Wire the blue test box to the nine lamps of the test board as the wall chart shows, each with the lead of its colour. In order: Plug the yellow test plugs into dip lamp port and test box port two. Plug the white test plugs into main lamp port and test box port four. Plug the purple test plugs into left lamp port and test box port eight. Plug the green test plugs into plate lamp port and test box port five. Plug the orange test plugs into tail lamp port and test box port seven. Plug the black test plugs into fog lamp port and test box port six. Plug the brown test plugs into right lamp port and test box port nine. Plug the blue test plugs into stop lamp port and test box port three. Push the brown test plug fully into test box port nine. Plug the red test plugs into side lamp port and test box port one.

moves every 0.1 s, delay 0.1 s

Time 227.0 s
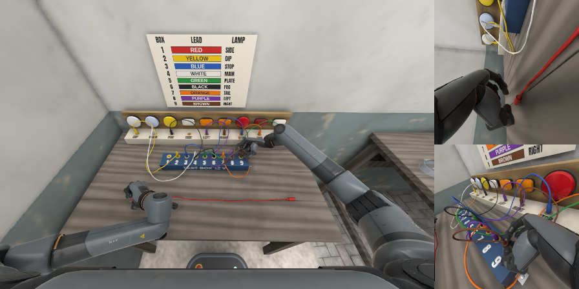C549 R528644359439564453450515585001t516533607i525556609m506545563r486543557e597597277 L412651308427567485536519409011t517473607i526435609m506456575r487460566e383592248 E500549

hold
hold
hold
R500503500t505521489i499481486m500500501r500500501
R500500500500500500500t503511495i499492493m500499505r500499504
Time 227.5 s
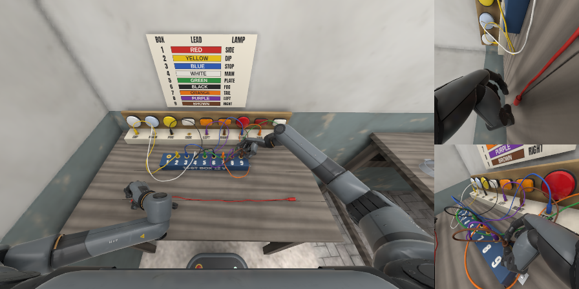C549 R528644359439564453450515585001t516533607i525556610m506545563r486543557e597597277 L412651307427567485536519409011t517473607i526435609m506456575r487460566e383592248 E500549

R500499501t502499500i501504498m500499509r500498508
R500498501t502495501i501509499m500501508r500500507
R501493502t502494501i501510500m500501506r500499506
R503487503t501494501m500500504
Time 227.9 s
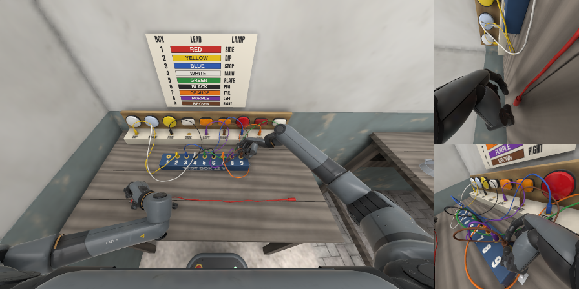C549 R528643358439564453450516585003t517531608i525559608m506544571r487541563e597597276 L412651307427567485536518409011t517473607i526435609m506456575r487460566e383592248 E500549

R510479507t500498500i500502501
R518472509501501498500
R525466501503503490500i500499500
R529462488506505483500
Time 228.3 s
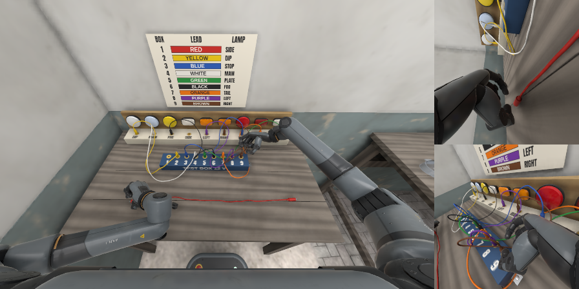C549 R532635361440565454451515586011t518527608i526566609m506544575r487540566e600593277 L412651307427567485536518409011t517473607i526435609m506456575r487460566e383592247 E500549

R528462478508507480500
R525465474508507479500
R522473473507507478500
R521481474507507478500
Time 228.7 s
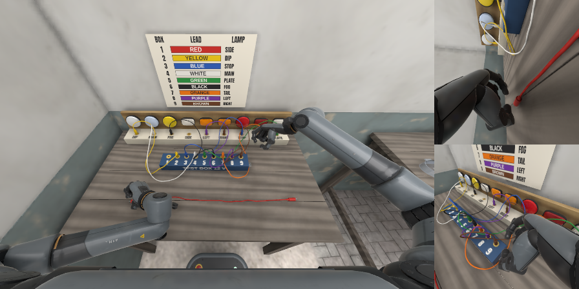C549 R545619354458584467465518592011t517527608i526565609m506544575r487540566e615580267 L412651307427567485536518409011t517473607i526435609m506456575r487460566e382592248 E500549

R520489474507506478500
R519495473507506478500
R518501473507507478500
R517506473507507478500
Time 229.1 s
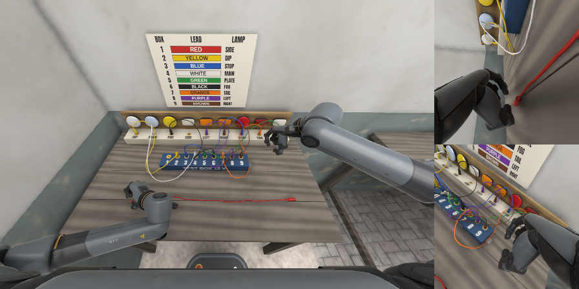C549 R555614342486597481481516597011t517527608i526565609m506544575r487540566e623566256 L412651307427567485536518409011t517473607i526435609m506456575r487460566e383592247 E500549

R517510474508506478500
R514512476508505478500e498523488
R510512480506505482500e485570483
R509511483505505486500e473585478
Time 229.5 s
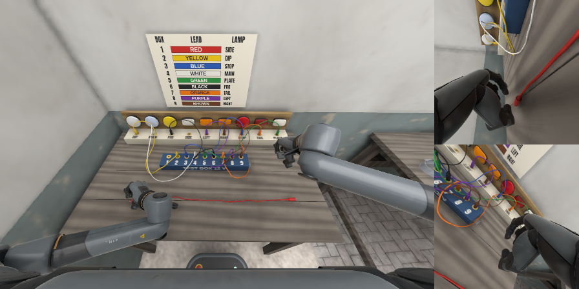C549 R563617331517598494495507600011t517527608i526565609m506544575r487540566e625566249 L412651307427567485536518409011t517473607i526435609m506456575r487460566e383592248 E500549

R511512485504505487500e474563478
R511515483504505484500e484533483
R512520479505506481500e494511487
R514526476507507479500
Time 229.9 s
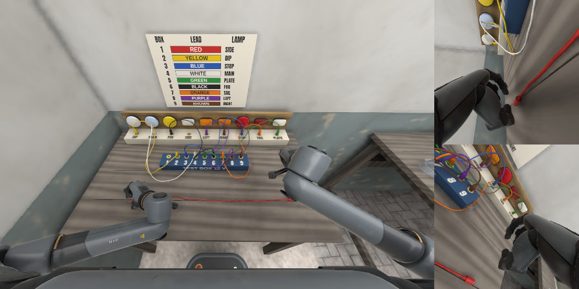C549 R568622324537593499504499600011t517527608i526565609m506544575r487540566e616592240 L412651307427567485536518409011t517473607i526435609m506456575r487460566e383592248 E500549

R516530475507507478500
R515534477506506480500
R512536481506505484500
R508535486504503488500
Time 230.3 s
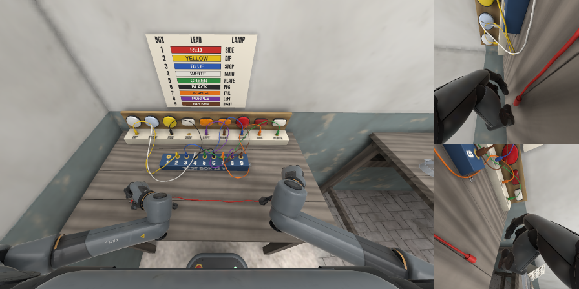C549 R576634314564577503512486598011t517527608i526565609m506544575r487540566e614594235 L412651307427567485536518409011t517473607i526435609m506456575r487460566e383592248 E500549

R505531491502502492500
R503525495501501496500e496507501
R501517498
R501510500
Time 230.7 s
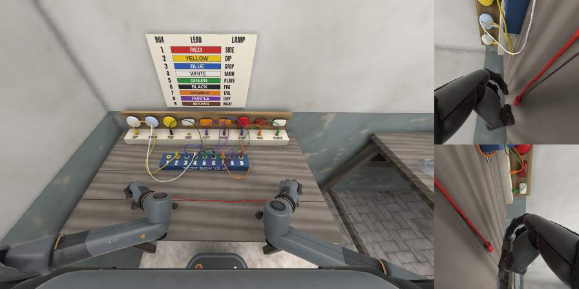C549 R578647309573568504513480597011t517527608i526565609m506544575r487540566e612598233 L412651307427567485536518409011t517473607i526435609m506456575r487460566e383592248 E500549

R500504500500500500500
hold
hold
hold
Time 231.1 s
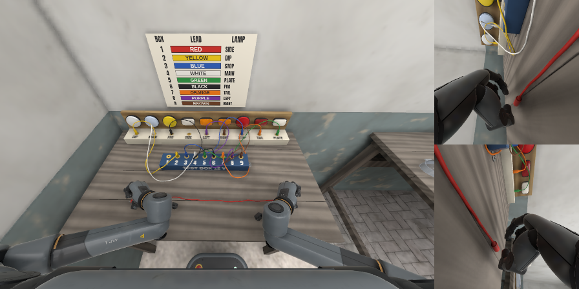C549 R579650309574568504513480597011t517527608i526565609m506544575r487540566e611599233 L412651307427567485536518409011t517473607i526435609m506456575r487460566e383592248 E500549

hold
R500503499 L500503500501501500500
R500507497t501506498i500495498m500500498r500500499 L501507499t501495498i500505498m500500499r500500499
R500510497t500502499i500498500m500500499r500500501 L501511499500501500500t500498500i500502500m500499500r500500501
R500512498t500505498i499495498r500500499 L501512499t501495499i500504499m500500499r500500499
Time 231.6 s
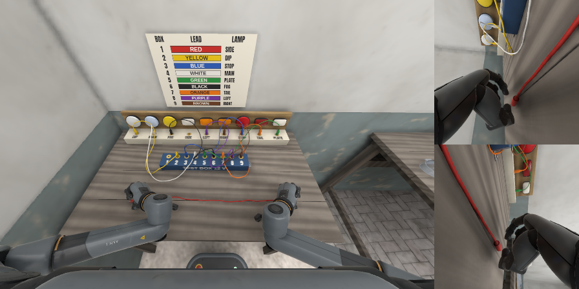C549 R579652309574568504513480597007t518529607i525563608m506544574r487540566e611599233 L412653307427567486535519408008t517471607i525437608m506456575r487460566e383593247 E500549

R500511499t501511496i499490496m500500497r500500498 L500511500t501490497i499509496m500500497r500500498
R500509500t500499500i500499500m500500501r500499500 L500509500t500501500i500501500m500500501r500500501
R500506500t501504499i500496499m500500499r500500499 L500506500t499503502i500497502m500500501r500500501
R500505500t500496502i500505503m500500502r500500502 L500505500t500504502i501495503
